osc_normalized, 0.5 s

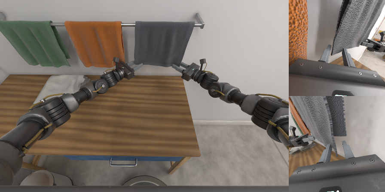R 760 -192 1012, 67 74 0, 74 -67 0, 36. L 769 37 1014, 67 -75 0, -75 -67 -1, 36. Base. Head 0 52. Camera 126 0 1520, 61 0 -79, 0 -100 0

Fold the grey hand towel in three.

[-0.003, -0.002, 0.000, 0.000, 0.000, 0.000, 0.51, 0.002, 0.000, -0.001, 0.000, 0.000, 0.000, 0.51, 0.000, 0.000, 0.000, 0.000, 0.000]
